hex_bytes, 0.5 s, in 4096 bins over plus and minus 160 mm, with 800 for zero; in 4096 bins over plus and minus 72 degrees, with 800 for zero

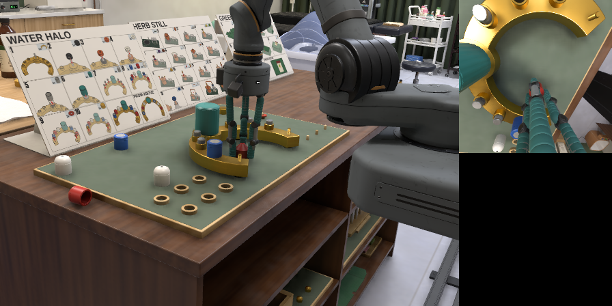R 45 386 1055, -1 100 0, 90 1 43, 31. Base. Camera 426, 1 35 94, 100 -4 0

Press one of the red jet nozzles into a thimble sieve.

8296D5546814860713CDA800800800
